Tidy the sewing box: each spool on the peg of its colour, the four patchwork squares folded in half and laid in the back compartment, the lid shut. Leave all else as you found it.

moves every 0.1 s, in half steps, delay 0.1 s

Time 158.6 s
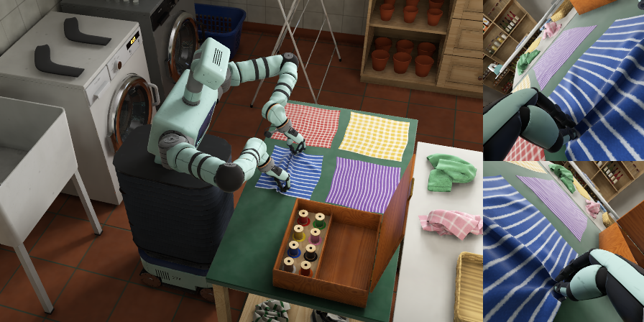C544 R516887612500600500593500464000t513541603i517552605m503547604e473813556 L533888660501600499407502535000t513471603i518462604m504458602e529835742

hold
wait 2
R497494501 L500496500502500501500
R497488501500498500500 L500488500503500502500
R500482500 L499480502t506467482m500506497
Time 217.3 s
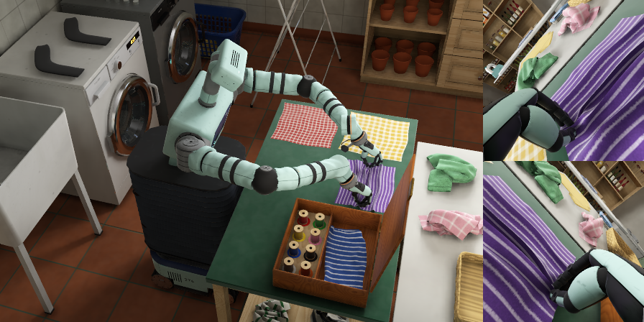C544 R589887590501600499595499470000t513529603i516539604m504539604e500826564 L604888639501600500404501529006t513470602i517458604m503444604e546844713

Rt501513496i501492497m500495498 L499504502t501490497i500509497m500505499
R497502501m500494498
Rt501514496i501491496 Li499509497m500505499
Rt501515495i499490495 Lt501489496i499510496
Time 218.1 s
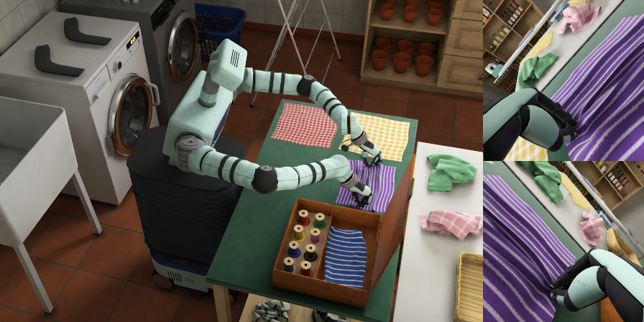C544 R589887590501600499595499470000t513530604i517539604m503537604e500826564 L604888639501600500404501529003t513470603i519460605m503449604e546844713

Li498511495
hold
L497502501
R500498500501498503500 L497498501501500503500
R500494500 L499492502
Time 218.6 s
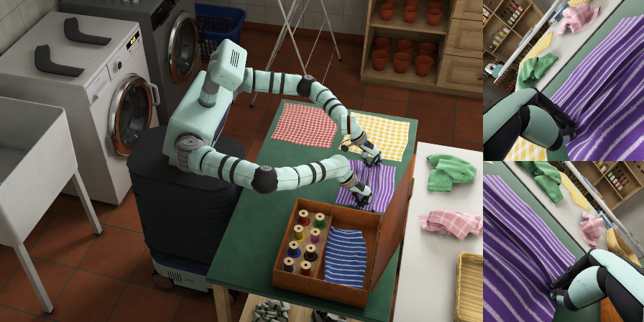C544 R589887590501600499595499470000t513529604i517539604m503537604e500826564 L604888639501600500404501529003t512470603i517459605m503450604e546844713

R497486501 L497486501t502487496
R496480500500500500500 L497480501
R496476500 L496476502t502486495m500501500
R497474501 L496472502i499513494
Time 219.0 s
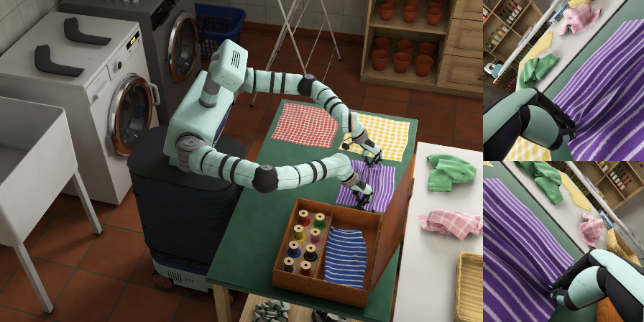C544 R589885590500600500596500471000t513529604i517539604m503536604e500825564 L604885639500600500404500529002t512470604i517459605m503452603e546843713

R497470501 L497468501
R497466501 L497466501
R497464501 L497464501m500501500
R497460501 L497460501t502486495m500502500
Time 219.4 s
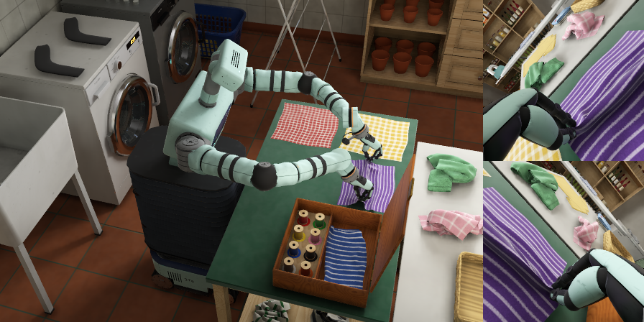C544 R589878590500600500596500471000t513530604i517538604m503536604e499821564 L604878639500600500404500529000t512469603i519459605m503452603e547840713

R497456501 L497456501
R497452501 L497452501
R497450501 L497450501499500502500t503486495i497513494
R497450501 L496450502m501502499
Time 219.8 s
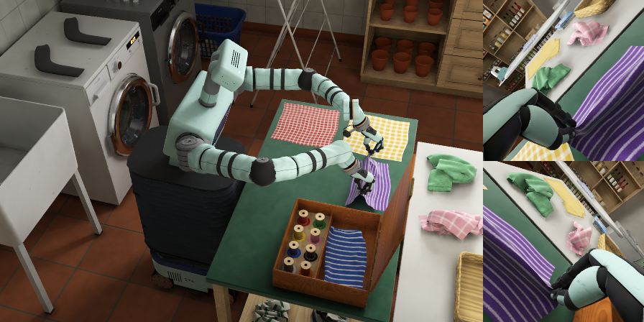C544 R589869590500600500596500471000t512530604i517538604m503536604e499816564 L604869639500600500404500529000t511468603i519459605m503453604e547835712

R499448502 L497448501i497513494
R497448501 L497450501
R497452501 L497450501
R497454501 L497454501
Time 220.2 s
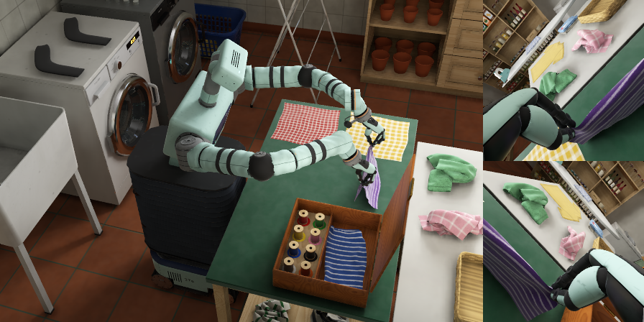C544 R589858590500600500596500471000t512530604i517538604m503536604e498811566 L604858639499600500404499529000t511468603i518459605m504453604e547830711

R497458501 L497458501
R497462501 L497462501
R497466501 L496466502
R497474501 L497472501
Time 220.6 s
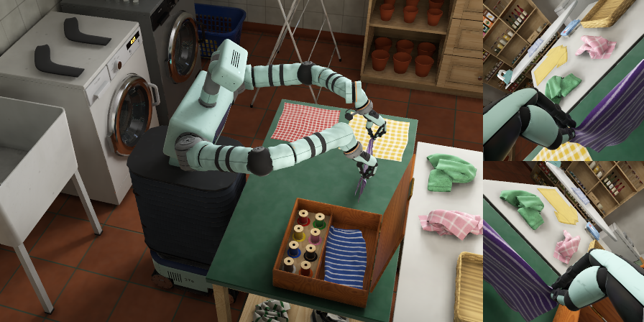C544 R589849590500600500596500471000t512530604i517538604m503536604e497807567 L604850639499600500404499529000t511468603i519459605m504453604e546825709

R497486501 L497484501
hold
hold
hold
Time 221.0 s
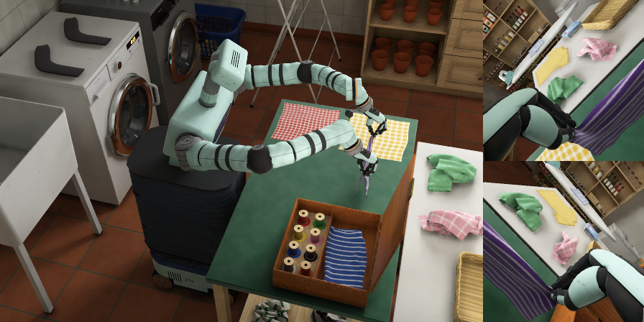C544 R589847590500600500596500471000t512530604i517538604m503536604e497806568 L604847639499600500404499529000t511468603i519459605m504453604e546823709

hold
hold
hold
hold
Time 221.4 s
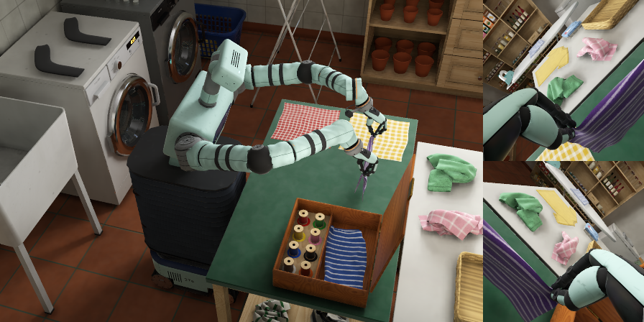C544 R589847590500600500596500471000t512530604i517538604m503536604e497806568 L604847639499600500404499529000t511468603i519459605m504453604e546823709

hold
hold
hold
hold
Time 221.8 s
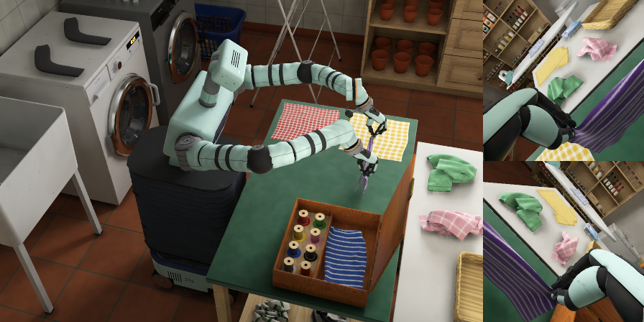C544 R589847590500600500596500471000t512530604i517538604m503536604e497806568 L604847639499600500404499529000t511468603i519459605m504453604e546823709

hold
hold
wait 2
R480496507 L480496507
R462496513 L462496513
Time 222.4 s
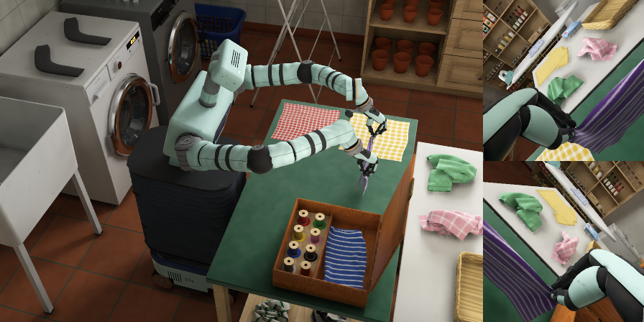C544 R589847590500600500596500471000t512530604i517538604m503536604e497806568 L604847639499600500404499529000t511468603i519460605m504453604e546823709

R453494516 L455496517501500498500e501496533
R450494517 L452494518
R450496517500500500500 L448496518500500500500
R448496518 L448496518
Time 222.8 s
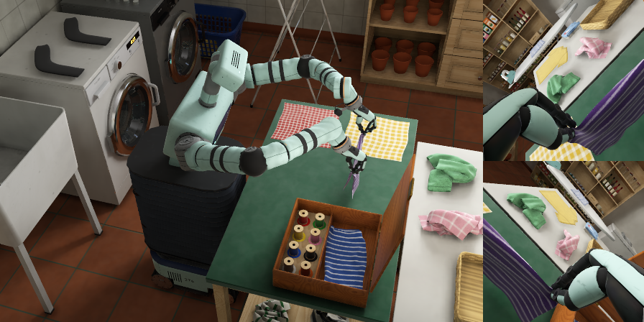C544 R579847593500600499596500471000t512530604i517538604m503536604e492803562 L594847642501600500404501529000t511468603i519460605m504453604e546822717

R445496518500500500500 L446496517
R444496520 L442494519500500500500
R442496519500500500500 L441494521
R441496521 L441496521
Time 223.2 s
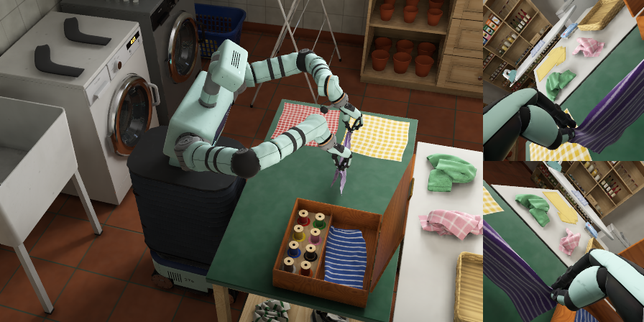C544 R567847597501600499596498471000t512530604i517538604m503536604e486800558 L582847647502600500404502529000t511468603i519460605m504453604e545820725

R441496521500500500500 L441496521500500500500
R441496521 L441496521
R441496521 L440496518
R441496521 L440496518
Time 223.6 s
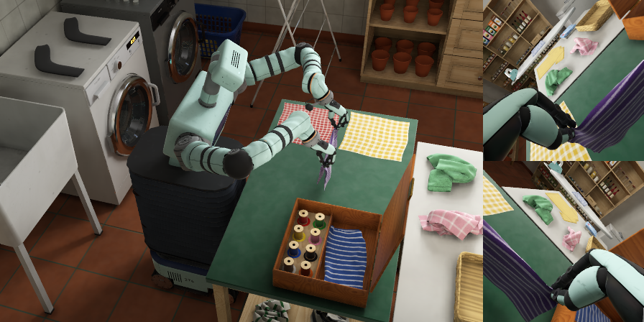C544 R554846602502600499596498470000t512530604i517538604m503536604e480797554 L569847651502600499404503529000t511468603i519460605m504453604e543817732

R442496519500500500500 L441496521500500500500
R442496519 L442494519
R445496518 L445494518
R448496518 L448496518502500501500
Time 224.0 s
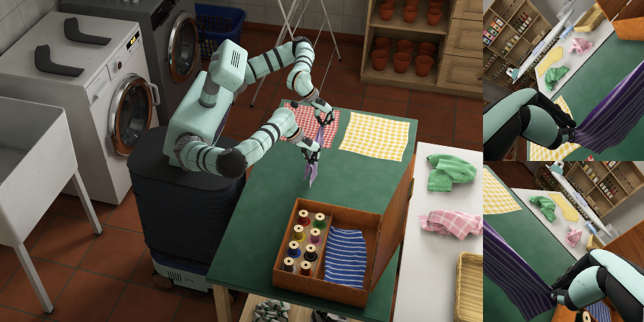C544 R542846606503600499596497471000t512530604i517538604m503536604e475794552 L557846655503600499404503529000t510468603i519460605m504453604e541813736

R450498517500500500500 L450496517
R452498518 L450496517
R456496516 L454496515500500500500
R461496514 L461496511
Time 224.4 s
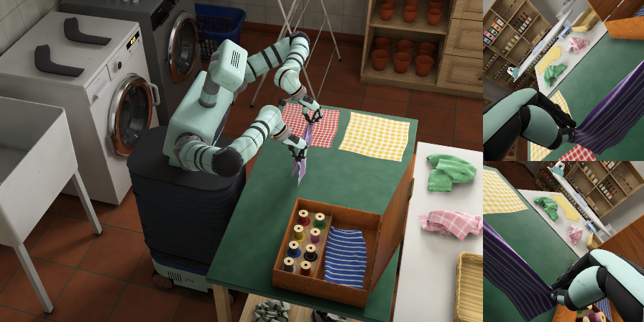C544 R531846610504600499596496471000t512530604i517538604m503536604e472792551 L546846659503600499404504529000t510468603i519460605m504453604e539809739

R477496507 L477496507
R492498502
L497498501
hold
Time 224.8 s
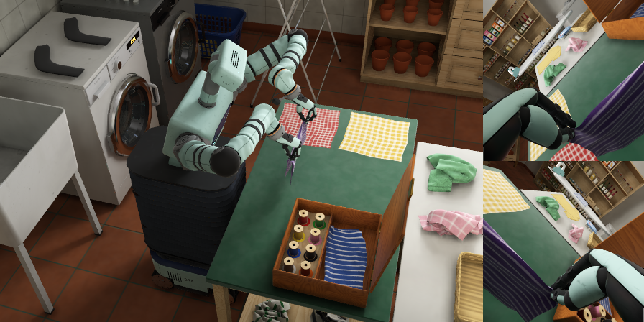C544 R527846611503600499596497471000t512530604i517538604m503536604e471791551 L542846660503600499404504529000t510468603i519460605m504453604e537806740

hold
hold
R497496501 B500495500
B500486500
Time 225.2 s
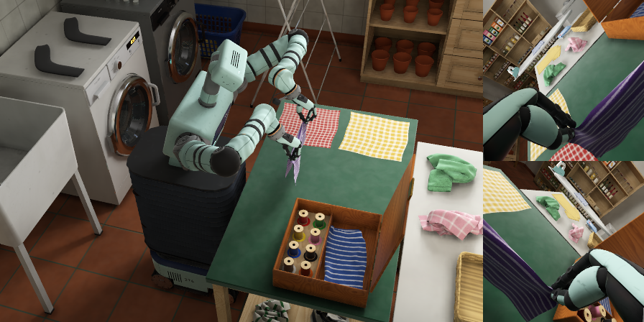C544 R527846611503600499596497471000t512530604i517538604m503536604e471791551 L542846660503600499404503529000t510468603i519460605m504453604e537806740

B500476500
B500467500
B500458500
L498496496501500498500 B500450500
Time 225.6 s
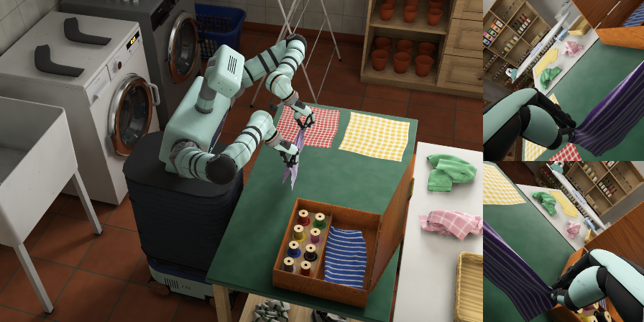C544 R523846599503600499596497471000t512530604i517538604m503536604e468792541 L539846649503600499404503529000t510468603i519460605m504453604e535806730

B500444500
B500439500
B500436500
B500435500
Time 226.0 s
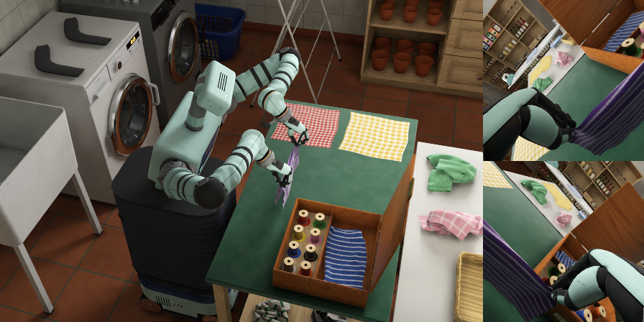C544 R516846575503600499596497471000t512530604i517538604m503536604e461791518 L531846624504600499404504529000t510468603i519460605m504453604e527806707

B500434500
B500436500
B500439500
B500444500
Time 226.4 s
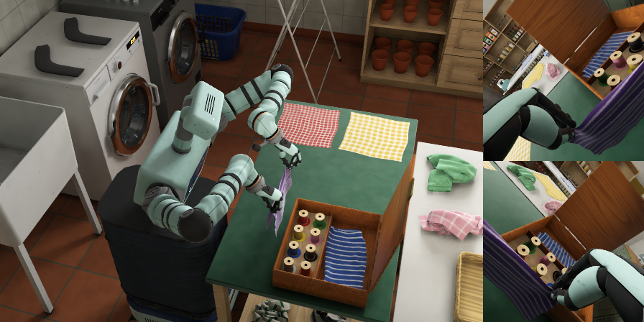C544 R507846547503600499596497471000t512530604i517538604m503536604e452791491 L522846596504600499404504529000t510468603i519460605m504453604e518806679

B501451500
L499498506 B501459500
B500468500
B500478500
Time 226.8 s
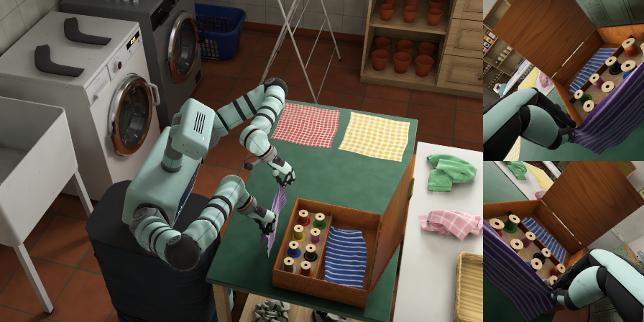C544 R501846527503600499596497471000t512530604i517538604m503536604e446791469 L516846576504600500404504529000t510468603i519460605m504453604e512806658

B500488500
hold
hold
hold
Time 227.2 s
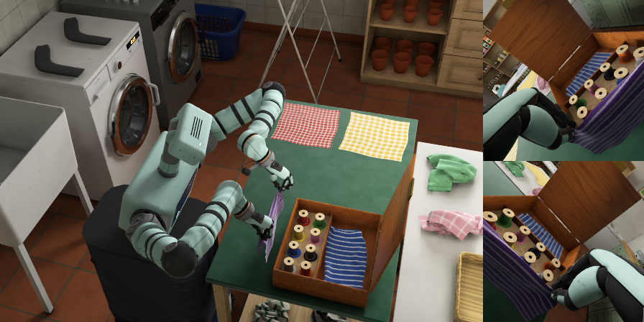C544 R500846523503600499596497471000t512530604i517538604m503536604e444791463 L515846572504600499404504529000t510468603i519460605m504453604e510806652

hold
hold
hold
hold
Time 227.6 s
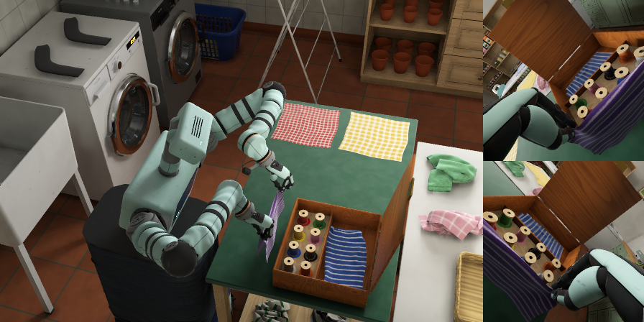C544 R500846523503600499596497471000t512530604i517538604m503536604e444791463 L515846572504600499404504529000t510468603i519460605m504453604e510806652

R511498497 L511498497
R522498490499500497500 L522498490499500497500
R529498487 L527498486
R530496485499500497500 L530496485499500497500
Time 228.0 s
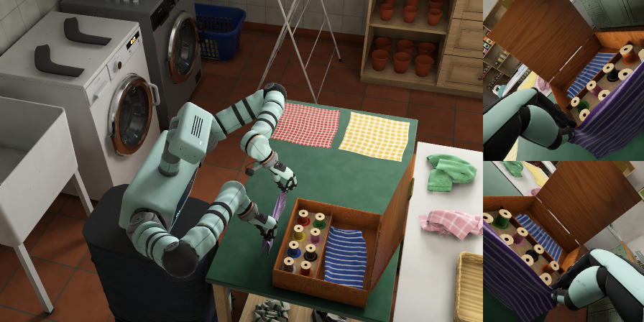C544 R503846522504600499596496471000t512530604i517538604m503536604e444792463 L519846571505600499404505529000t510468603i519460605m504453604e511807651

R530496485 L531496486498500496500
R531498486499500495500 L530498488498500496500
R533498487 L531498486
R534498485498500496500 L534498485499500497500
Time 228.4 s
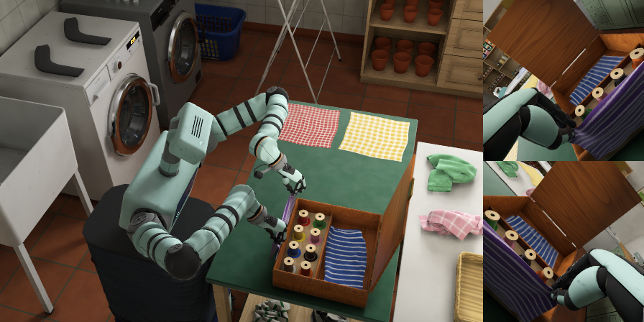C544 R511846518506600498595494471000t512530604i517538604m503536604e446794463 L526846567506600498405506529000t510468603i519460605m504453604e513810649

R535500484498500496500 L536498486499500495500
R536500486500500496500 L537498485
R538498487500500496500 L537500485498502496500
R539498486499500495500 L538498487497502493500
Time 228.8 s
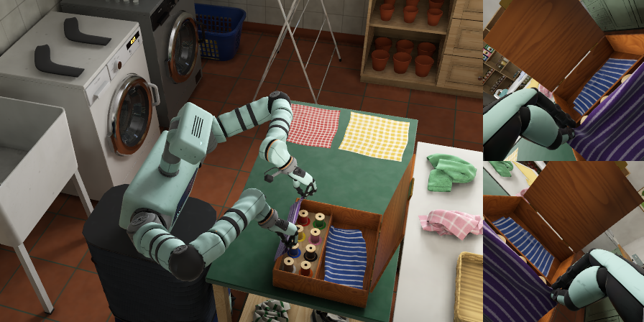C544 R520847515508600498595491471000t512530604i517538604m503536604e448796463 L535847564508600498405508529000t510468603i519460605m504453604e514813647

R540500487498500492500 L539500489497500493500
R540500487498500492500 L542500488498500492500
R542502488498500492500 L542502488498500492500
R542502488496500491500 L542502488496500491500
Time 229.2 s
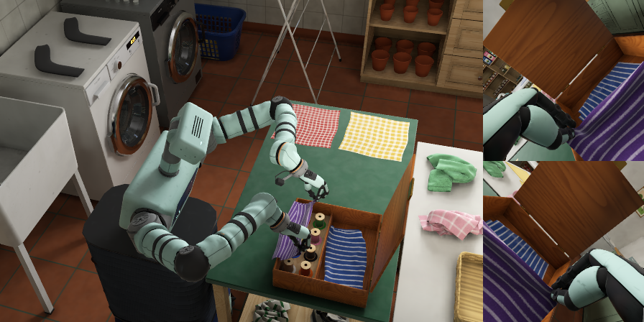C544 R530847512513599496595487471000t512530604i517537604m503536604e451798464 L545847561513599496405513530000t510468603i519460605m504453604e516817644

R540504487496500491500 L542504488496500491500
R540506487499500490500 L539506489496500491500
R538506487499500490500 L536506486497500489500
R534510490496500491500 L534510490497500489500
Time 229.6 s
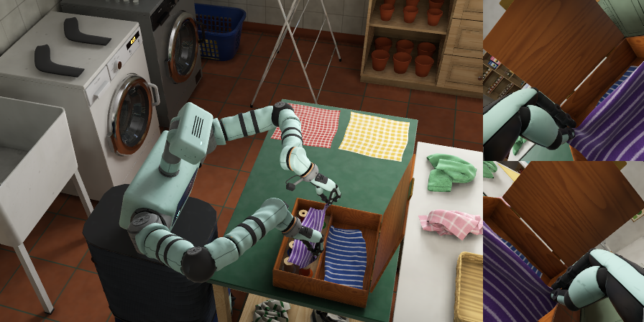C544 R540849509519598494594480471000t512530604i517537604m503536604e455801465 L555849558519598494406520529000t510468603i519460605m504453604e517822642

R531516491496500491500 L531516491496500491500
R528522491497500489500 L528522491496500491500
R526528492497500489500 L526528492496500491500
R523532493499500490500 L523532493496500491500
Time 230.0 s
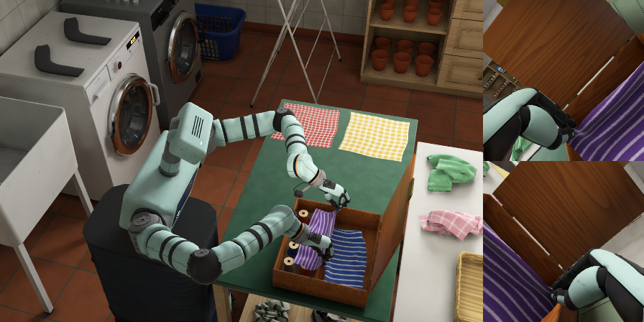C544 R547854506526596492592473472000t512530604i517537604m503536604e459805466 L563854555525596492408527529000t510468603i519460605m504453604e518827640

R521532492498500492500 L520532493498500492500
R518532492498500492500 L519532495498500492500
R517530494499500495500 L517532494
R516530496 L517530494499500497500
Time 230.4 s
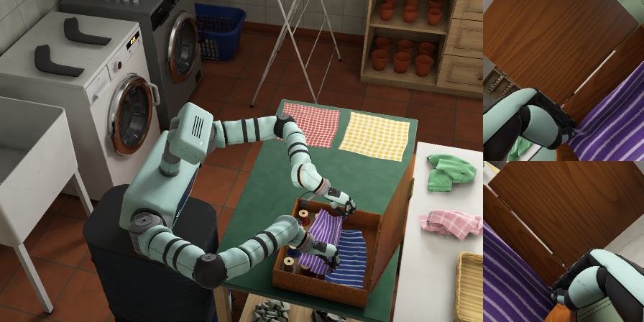C544 R553862505531595491590468472000t512530604i517537604m503536604e462810467 L568862554531595490410532528000t510468603i519460605m504453604e519833639

R515530495499500497500 L515528498499500497500
R512526495 L514526497
R511526497 L509526496499500497500
R509522496 L508524498
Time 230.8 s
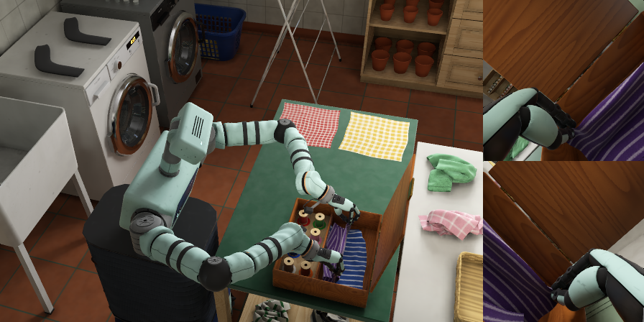C544 R557869503532594490590467472000t512530604i517537604m503536604e464815468 L572869552532594490410533528000t510468603i519460605m504453604e519837637

R503512499499500497500 L505512499
hold
R497496501
hold
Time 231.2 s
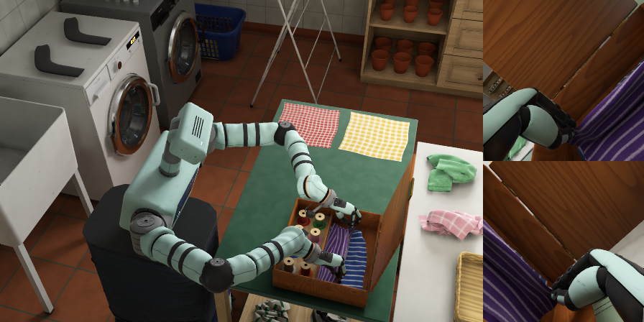C544 R558872503533594490590466472000t512530604i517537604m503536604e466818468 L573872552533594490410534528000t510468603i519460605m504453604e519840636

hold
hold
R505504499 L503502499
R511508497 L508508498
R512510495 L514512497
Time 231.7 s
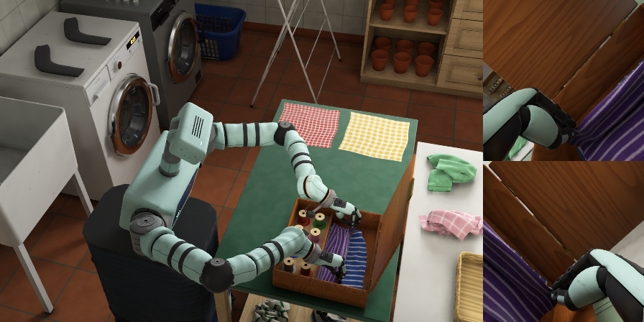C544 R558872503533594490590466472000t512530604i517537604m503536604e466818468 L574872552533594490410534528000t510468603i519460605m504453604e519840636

R513512494 L515512495
R515512495 L516510496
R516512496 L516510496
R517512494 L515512495
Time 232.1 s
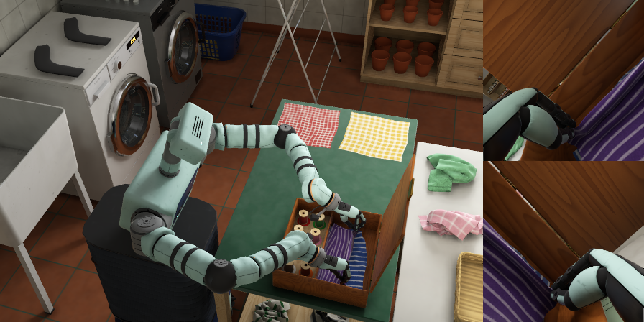C544 R562876502533594490590466472000t512530604i517537604m503536604e468821470 L577876551532594490410534528000t510468603i519460605m504453604e519842634

R517512494 L517512494
R516512496 L517510494
R515510495 L515510495
R515506495 L515506498
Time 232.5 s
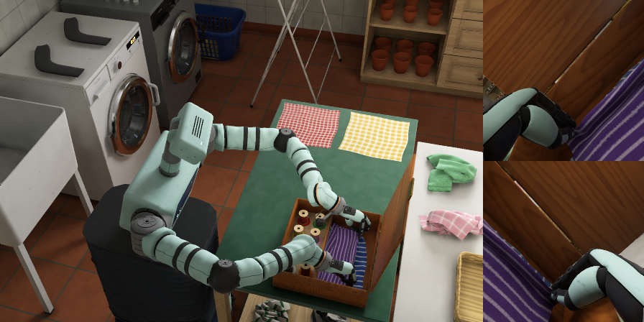C544 R567879500533594490590466472000t512530604i517537604m503536604e470824472 L582879549532594490410534528000t510468603i519460605m504453604e519843631

R513502494 L514502497
R507500497 L507500497
hold
hold
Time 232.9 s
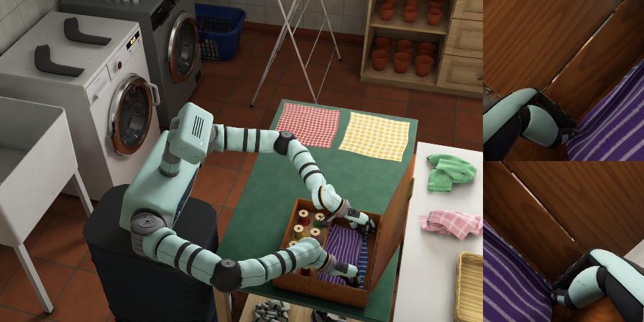C544 R570881499533594490590466472000t512530604i517537604m503536604e471826473 L585881548532594490410534528000t510468603i519460605m504453604e519844629

hold
hold
R502498501499500497500 L502498501498500496500
R504498500497500493500 L504498500498500492500
R505500499497500493500 L505498499498500492500
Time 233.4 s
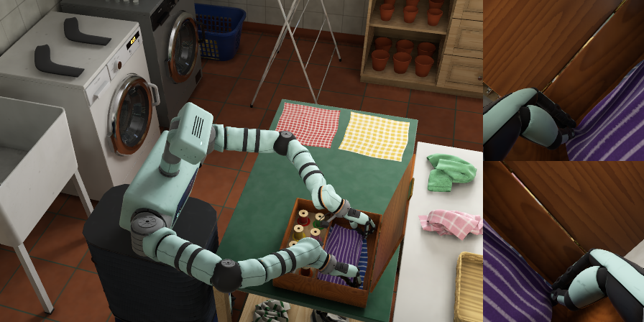C544 R570881499534594490589465472000t512530604i517537604m503536604e472827474 L585881548534594489411535528000t510468603i519460605m504453604e519845629

R505500496499500495500 L504500498
L501500498499500497500
hold
L497496501
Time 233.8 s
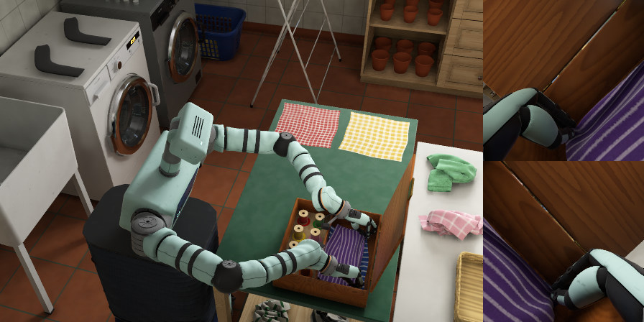C544 R572881499537592489588461473000t512530604i517537604m503536604e472828474 L587881548537592489412539527000t510468603i519460605m504453604e519846628

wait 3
Rt502514495i499493496m501498498 Lt504488496i498510495
R496496502t502506498i500502500m501505500 L496496502t503496499i499501499m500498501
Rt501498500i500512501m500513501 Lt503504501i499490501m499494502
Rt501495500i499515501m500515501 Lt502508502i499486501m499494502
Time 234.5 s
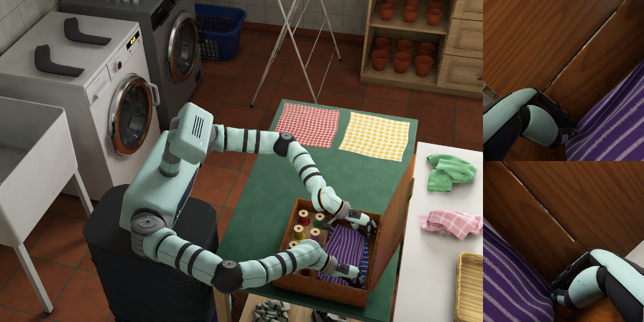C544 R571881499537592489588461473000t512530604i519538604m503538605e472828474 L587881548538592488412539528000t510467603i520460605m504453604e519846628

Rt501493501i499515501m500514501 Lt502509502i499486500m500495501
Rt500495501i499509501m501507500 Li499493500
Rt500498501i499503501 Lt500502500m500497500
Lm500497500
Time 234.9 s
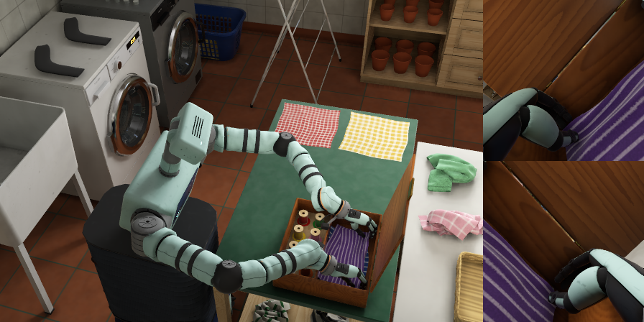C544 R571881499537592489588461473016t513525604i518554605m503553605e472828474 L587881548538592488412539527015t512475605i518446605m504448605e519846629

Ri500499500 Lm500497500
R497498501 L497496501m500496500
hold
R496498500m499502501 L497496501m500496501
R495496501 L496496502
R495494501m499500500 L495494501
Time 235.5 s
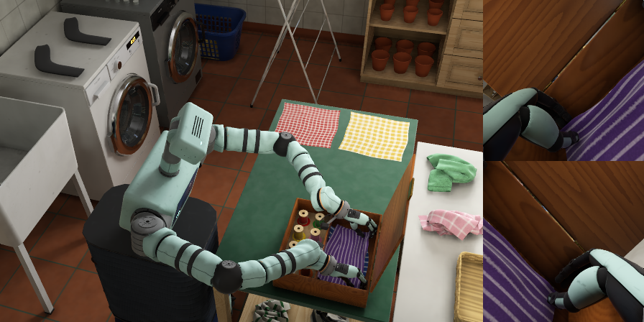C544 R571881499537592489588461473017t513524605i517553605m503554605e472828474 L586881548538592488412539527016t512475604i517446605m504446605e519846629

R496488502m500499500 L496488500
R497484501 L497484501m499500500
R497480501 L496480502m500501500
R495476501 L496474502m500502500e502484497
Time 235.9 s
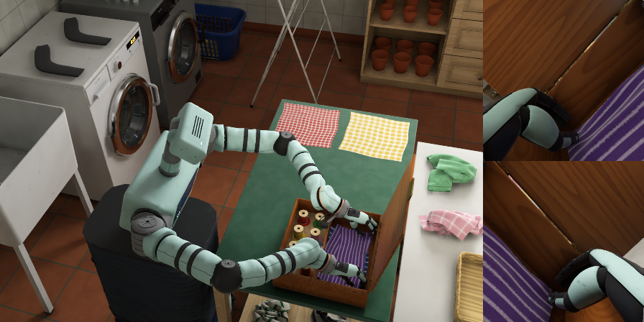C544 R571879499537592489588461473017t513524605i517553605m503554606e471827473 L586879548538592488412539527017t512475604i517446605m503444606e519845629

R493470503502500501500 L493470503501500503500
R491464504501500505500 L489464503501500505500
R484460504501500510500 L484460504503500511500
R477454507503500514500 L475456506505500515500
